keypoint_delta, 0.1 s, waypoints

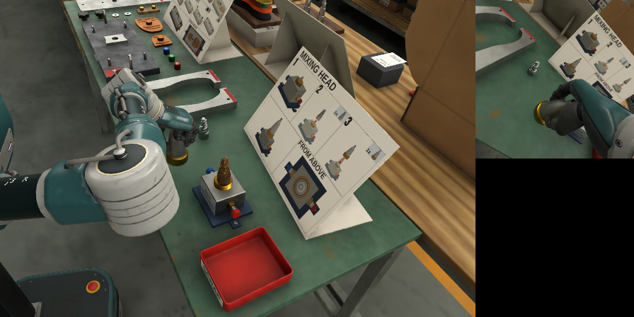R -111 617 675, 0 100 0, 85 0 53, 34, tips 15 23 124, 24 71 125, 6 72 125, -10 43 56, -22 42 51. Camera 723, 5 70 71, 100 -7 0

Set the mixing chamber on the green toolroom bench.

R494522505509500510488500490t504538485i497480494m499480492r500500500l501499501
